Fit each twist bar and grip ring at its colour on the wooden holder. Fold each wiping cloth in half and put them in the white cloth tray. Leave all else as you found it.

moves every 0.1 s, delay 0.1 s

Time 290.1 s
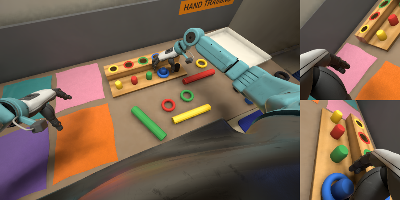C561 R517621367500600500402500521090t515496625i521598625m505604625e586579310 L423595289500600500514500401096t515512623i521394624m504394625e377568214 E478561

R500481500
R500493500m500497500
hold
hold
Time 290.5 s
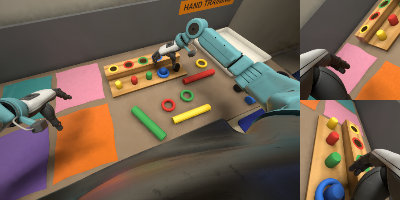C561 R517614367500600500402500521087t515496625i521598625m504598625e587576312 L423595289500600500514500401096t515512623i521394624m504394625e377568214 E478561

R506500493m500501500
R513499484500501500500m500501500
R521498475
R525498469500502500500
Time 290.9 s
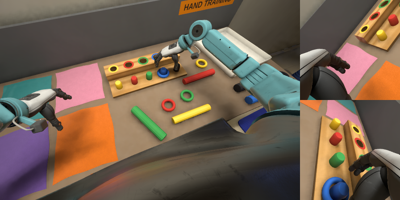C561 R520614364500600500402500521087t515496625i521598625m504598625e591576309 L423595289500600500514500401096t515512623i521394624m504394625e377568213 E478561

R527498467500502500500
R527498467500502500500
R527498467500502500500
R527498467499502500500
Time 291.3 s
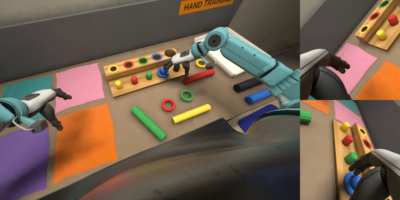C561 R531613351500600501403500524087t515496625i521598625m504599625e607571299 L423595289500600500514500401096t515512623i521394624m504394625e377568214 E478561

R523499471499502500500
R520499476e525449487
R518501479500501500500e517427500
R516511480500501500500e504420510
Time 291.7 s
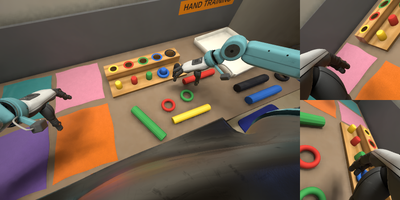C561 R541612338500600501404500527087t515496625i521598625m504599625e621554291 L423595289500600500514500401096t515512623i521394624m504394625e377568214 E478561

R514522480499501500500e496445512
R511529488e499495501
R505531495e506538489
R501527499e506548484
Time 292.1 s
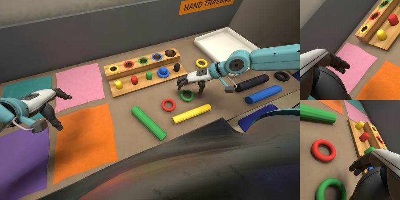C561 R548621331500600500404500528087t515496625i521598625m504599625e622533293 L423595289500600500514500401096t515512623i521394624m504394625e377568214 E478561

R500520501e502538487
R500514501e500524492
R500511500e499516495
R500508500
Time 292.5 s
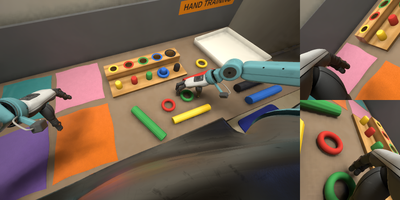C561 R548629331500600500404500528087t515496625i521598625m504599625e623549288 L423595289500600500514500401096t515512623i521394624m504394625e377568214 E478561

R500505500
hold
R500501500
hold
hold
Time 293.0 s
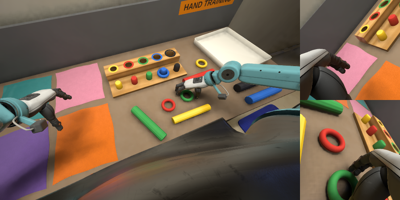C561 R548632331500600500404500528087t515496625i521598625m504599625e623553287 L423595289500600500514500401096t515512623i521394624m504394625e377568214 E478561

Rt500501499i500496500m500497500
Rt500507499i500494500m500492500
Rt500511499i500494500m500488500
Rt500506500i500494500m500495500
Rt500505500i500494500m500495500
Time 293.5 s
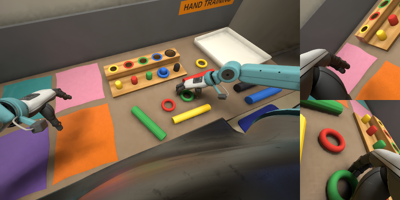C561 R548632331500600500404500528075t515502624i521592625m504591625e623553287 L423595289500600500514500401096t515512623i521394624m504394625e377568214 E478561

Rt500505500m500499500
Rt500510500i500494500m500497500
Rt501515500i500491501m500496500
Rt501513500
Rm500496500
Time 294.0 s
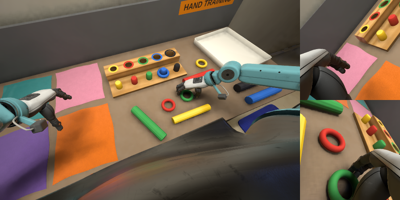C561 R548632331500600500404500528066t515507624i521588625m504587625e623553287 L423595289500600500514500401096t515512623i521394624m504394625e377568214 E478561

Rt501510500i500493500
Rt501509500m500497500
Rt501508500i500494500m500498500
R500499500t501507500i500496500m500499500
R500490500t501506500
R500479500t500505500i500497500
R499466501
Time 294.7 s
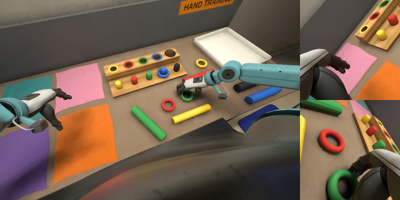C561 R548630331500600500404500528065t515507624i521588625m504587625e623551288 L423595289500600500514500401096t515512623i521394624m504394625e377568214 E478561

R496459502
R491466504i500496500
R487479507500500501500i500495500e502507499
R487487508
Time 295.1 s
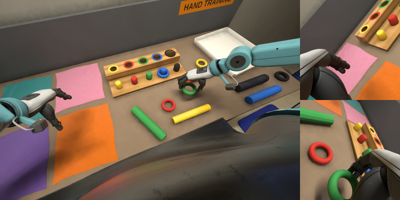C561 R546615332501600500404500528065t515507624i521588625m504587625e621529295 L423595289500600500514500401096t515512623i521394624m504394625e377568214 E478561

R486489510e503571484
R480492513500499500500e489578494
R469496517e473570511
R463499521500498499500
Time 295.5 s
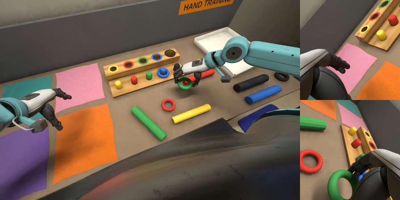C561 R539610336499600500404499528065t515507624i521588625m504587625e621554290 L423595289500600500514500401096t515512623i521394624m504394625e377568214 E478561

R459499523500498500500
R458499523501498500500
R458499523501498500500
R458499524501498500500
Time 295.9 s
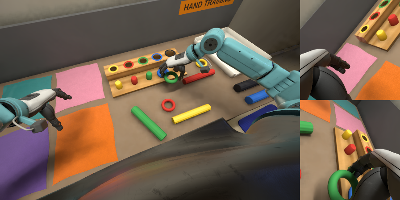C561 R522610345500600500403500525065t515507624i521588625m504587625e603574301 L423595289500600500514500401096t515512623i521394624m504394625e377568214 E478561

R458499524500498500500
R461501522500498500500
R466505519
R475509514501499501500
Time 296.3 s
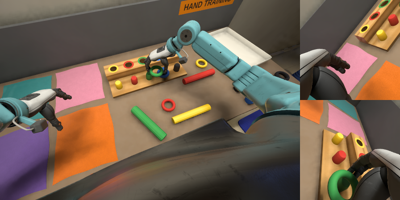C561 R504610354500600499402501522065t515507624i521588625m504587625e584579311 L423595289500600500514500401096t515512623i521394624m504394625e377568214 E478561

R485513509
R494512504
R498507501
hold
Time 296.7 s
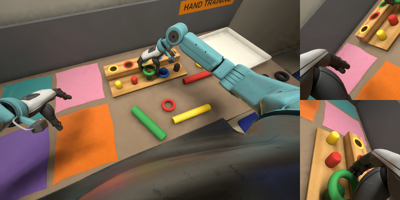C561 R497615359500600500402500521065t515507624i521588625m504587625e576581313 L423595289500600500514500401096t515512623i521394624m504394625e377568214 E478561

hold
hold
R501501500
R501503499
R501505499
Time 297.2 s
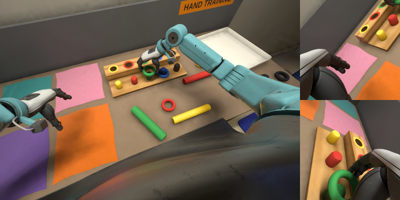C561 R497616359500600500402499521065t515507624i521588625m504587625e576581313 L423595289500600500514500401096t515512623i521394624m504394625e377568214 E478561

R500505499
R500505499
R500506499t501506500i499496500
R500506499500500499500
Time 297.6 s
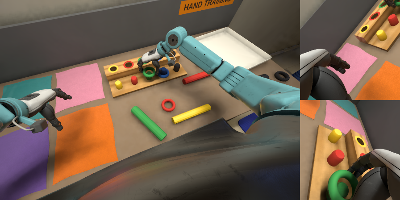C561 R497618358499600500402499521065t515507624i521588625m504587625e576582312 L423595289500600500514500401096t515512623i521394624m504394625e377568214 E478561

R500506500
R500505500
R500506500
R500506500
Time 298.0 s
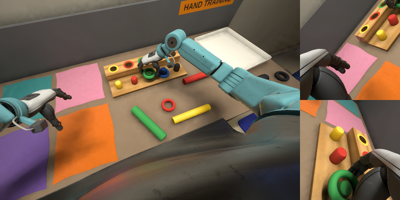C561 R497620358500600500402500521066t515507624i520588625m504587625e576583312 L423595289500600500514500401096t515512623i521394624m504394625e377568214 E478561

R500506500t501507500i500495500
R500506500i500494500
R500506500t501508500
R500505500
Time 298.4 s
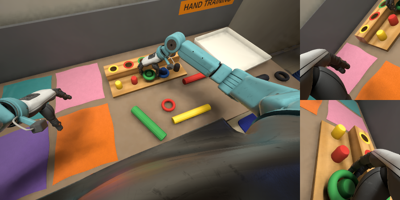C561 R497623358500600500402500521066t515506624i520588625m504587625e576584311 L423595289500600500514500401096t515512623i521394624m504394625e377568214 E478561

R500505500
R500506500
R500506500
R500506500
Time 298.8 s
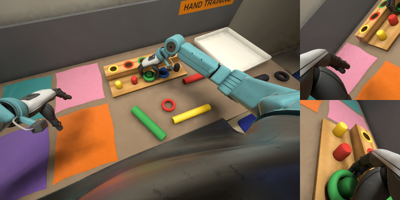C561 R497625358500600500402500521067t515506624i521588625m504587625e575584311 L423595289500600500514500401096t515512623i521394624m504394625e377568214 E478561

R500506500t500509500
R501505499
hold
R500501500
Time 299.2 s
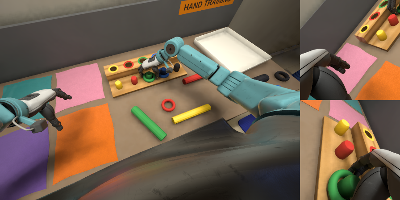C561 R497628358500600500402500521067t515506624i521588625m504587625e575585310 L423595289500600500514500401096t515512623i521394624m504394625e377568214 E478561

R500501500
hold
Rt500505500i500496500m500498500
Rt500501500i500499500m500499500
Rt500499500i500501500m500501500
Rt500498500i500502500m500502500
Rt500498500i500502500m500503500
Rt500497500i500503500m500503500
Rt500492500i500507500m500509500
Rt500492500m500512500
Rm500512500
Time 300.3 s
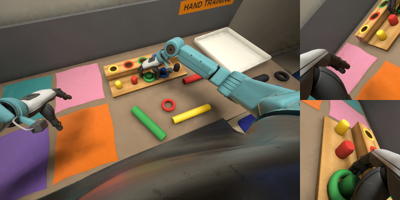C561 R497628358500600500402500521076t515501624i521594625m504591625e575585310 L423595289500600500514500401096t515512623i521394624m504394625e377568214 E478561

Rm500509499
hold
Rm500502500
R500494500m500497500
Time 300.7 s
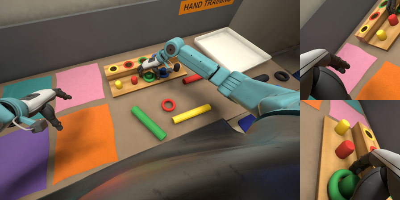C561 R497628358500600500402500521090t515495624i521598625m504603625e575585310 L423595289500600500514500401096t515512623i521394624m504394625e377568214 E478561

R500481500m500495501
R500470501m500495500
R500467501
R500473500m500498500
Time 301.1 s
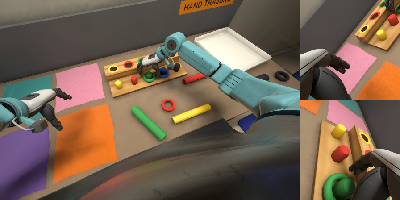C561 R497623358500600500402500521088t515495624i521598625m504600625e576583312 L423595289500600500514500401096t515512623i521394624m504394625e377568214 E478561

R500486499
R500496500
hold
hold
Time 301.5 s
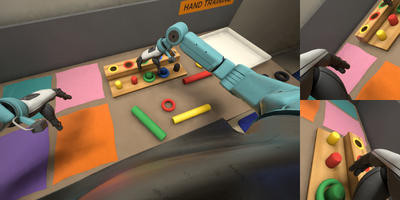C561 R497614358500600500402500521087t515495624i521598625m504598625e576581313 L423595289500600500514500401096t515512623i521394624m504394625e377568214 E478561

R505500491500501500500m500501500
R511499481500502500500
R517498471500503500500
R519498465500504501500
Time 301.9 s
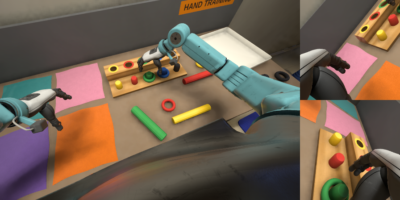C561 R499613354500600500402500522087t515495624i521598625m504598625e580581311 L423595289500600500514500401096t515512623i521394624m504394625e377568214 E478561

R521498462499504500500
R521498462499504500500
R521498462499504500500
R522498462499505500500
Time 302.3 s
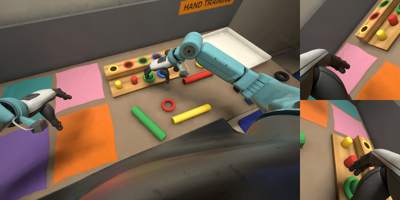C561 R508612339500600500404500528088t515495624i521598625m504598625e594581303 L423595289500600500514500401096t515512623i521394624m504394625e377568214 E478561

R522499462500505500500
R521501463500504500500
R518511467499503500500
R514523474499502500500
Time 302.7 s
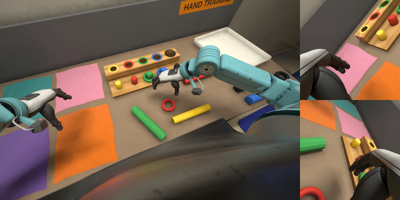C561 R517612323499600501406499535088t515495624i521598625m504598625e608575294 L423595289500600500514500401096t515512623i521394624m504394625e377568214 E478561

R508530485
R503531495
R500526499
R500520500
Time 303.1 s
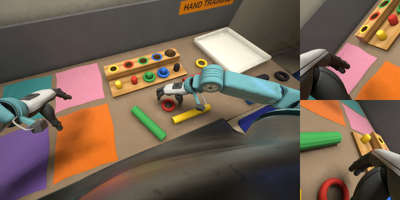C561 R522623316499600500407499537088t515495624i521598625m504598625e613574286 L423595289500600500514500401096t515512623i521394624m504394625e377568214 E478561

R500514500500501500500
R500511500
R500508500
R500505500
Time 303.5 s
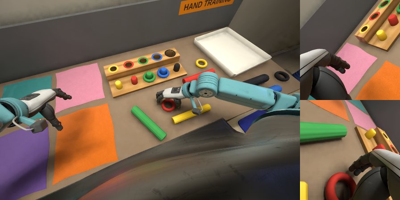C561 R522630316499600500407499537088t515495624i521598625m504598625e613577284 L423595289500600500514500401096t515512623i521394624m504394625e377568214 E478561

hold
R500501500
hold
hold
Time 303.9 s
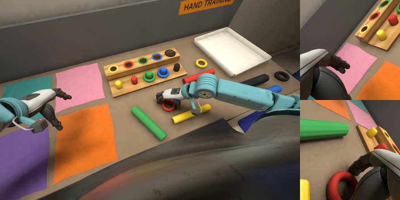C561 R522631316499600500407499537088t515495624i521598625m504598625e612578284 L423595289500600500514500401096t515512623i521394624m504394625e377568214 E478561

Rt500504500i500496500m500497500
Rt500510500i500491500m500491500
Rt500504500i500498500m500499500
Rt500506501i500496501m500497501
Rt500511500i500493500m500496500
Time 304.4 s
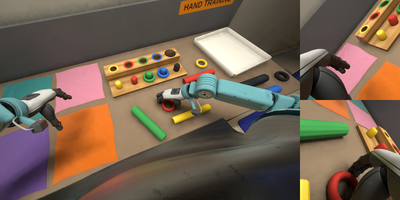C561 R522631316499600500407499537076t515502624i521592625m504594625e612578284 L423595289500600500514500401096t515512623i521394624m504394625e377568214 E478561

Rt501515500i500489500m500493500
hold
Rt501512500i500489500m500495500
Rt501512500i500488500m500495500
hold
Rt500512499
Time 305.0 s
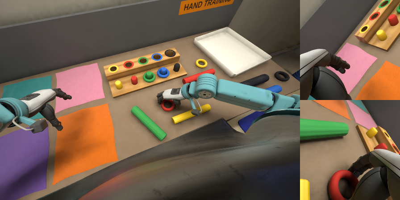C561 R522631316499600500407499537064t515508625i521587625m504587625e612578284 L423595289500600500514500401096t515512623i521394624m504394625e377568214 E478561

hold
Rt500511500i500492500m500498500
R500498500t501507500i500494500m500499500
R500489500t501505500i500496500
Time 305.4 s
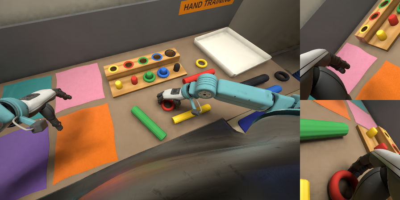C561 R522631316499600500407499537063t515508625i521587626m504587626e612578284 L423595289500600500514500401096t515512623i521394624m504394625e377568214 E478561

R500478501t501504500m500500499
R499466501t501505500
R496459503500499500500t501506500i499495500
R486462510500498500500t501508500i499494500m500499500
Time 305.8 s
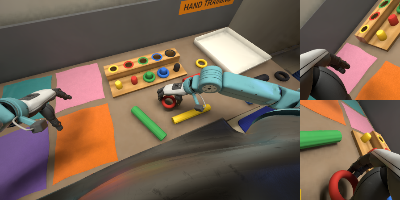C561 R521623316499600500407499537065t515507625i521587625m504587625e613575286 L423595289500600500514500401096t515512623i521394624m504394625e377568214 E478561

R476471519500497499500t501509500i499493500m500498500
R469484525500496499500t501510500i500492500
R465494528500496500500
R463499528500496500500m500498500
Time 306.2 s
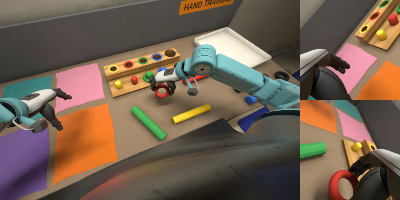C561 R511610324500600500405500533064t515508625i521587625m504587625e603579297 L423595289500600500514500401096t515512623i521394624m504394625e377568214 E478561

R463500529500496500500
R463500529500496500500
R463500529500496501500
R463500529501496501500t500508500i500493500
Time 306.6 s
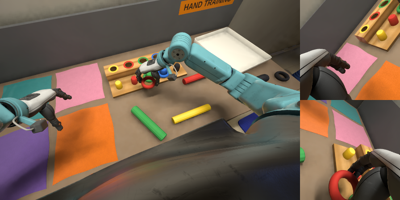C561 R494610336501600499404501527064t515508625i521587625m504587625e584584307 L423595289500600500514500401096t515512623i521394624m504394625e377568214 E478561

R464500528501496500500
R467503525501496500500
R473507521
R483512514501499501500
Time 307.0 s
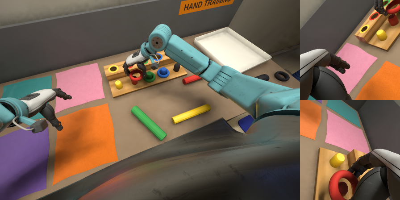C561 R479611347501600499402501521064t515508625i521587625m504587625e566583314 L423595289500600500514500401096t515512623i521394624m504394625e377568214 E478561

R492515507
R498510502
R500504501
hold
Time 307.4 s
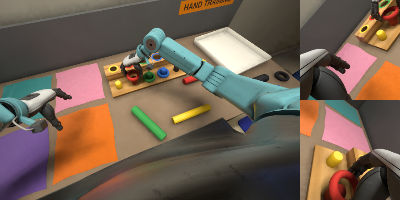C561 R476616350500600500402500520064t515508625i521587625m504587625e561583314 L423595289500600500514500401096t515512623i521394624m504394625e377568214 E478561

R500500500
hold
R501502499
R501504499
R501506499
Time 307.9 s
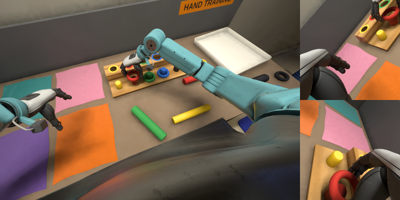C561 R476616350500600500402500520064t515508625i521587625m504587625e561584314 L423595289500600500514500401096t515512623i521394624m504394625e377568214 E478561

R500506499
R500506500
R500505500
R500506500
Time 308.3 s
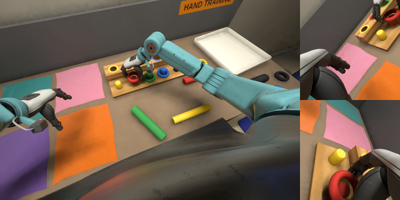C561 R476619350500600500402500520064t515508625i521587625m504587625e562585314 L423595289500600500514500401096t515512623i521394624m504394625e377568214 E478561

R500506500
R500506500
R500505499t501510499i499492500
R500505499t501513499i499491500m500497500
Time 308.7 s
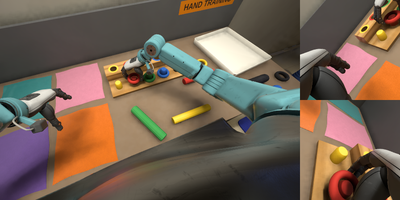C561 R476621350500600500402500520065t515507625i521587625m504587625e562585313 L423595289500600500514500401096t515512623i521394624m504394625e377568214 E478561

R500505500t501514499i499490500
R500506500t501512500i500491500
R500506500t501511500i500492500m500498500
R500506500t501510500i500493500
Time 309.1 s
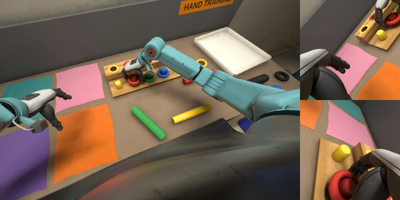C561 R476624350500600500402500520066t515507624i521587625m504587625e562586312 L423595289500600500514500401096t515512623i521394624m504394625e377568214 E478561

R500505500i500492500
R500505500t501511500
R500506500t501512500i500491500
R500506500m500497500
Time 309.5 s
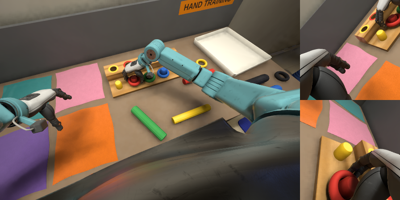C561 R476626350500600500402500520066t515506624i521588625m504588625e562587312 L423595289500600500514500401096t515512623i521394624m504394625e377568214 E478561

R500504500t501513500
R500502500i499490500
hold
Rt501514500
hold
Rt501508500i500494500m500498500
Rt500501500i500499500m500499500
Rt500499500i500501500m500501500
Rt500498500i500502500m500502500
Rt500498500i500502500m500503500
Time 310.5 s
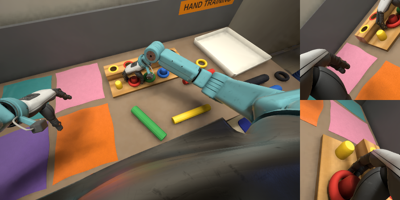C561 R476628350500600500402500520070t515504625i521590625m504589625e561587311 L423595289500600500514500401096t515512623i521394624m504394625e377568214 E478561

Rt500498500i500503500m500503500
Rt500492500i500507500m500509500
Ri500507500m500511500
Rm500511500
Rm500507500
R500494500
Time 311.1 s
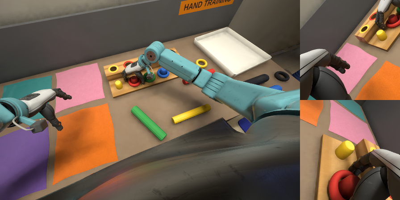C561 R476628350500600500402500520087t515496625i521597625m504599625e562587311 L423595289500600500514500401096t515512623i521394624m504394625e377568214 E478561

R500479500
R500467500m500497500
R500464500m500496500
R500471500m500496500
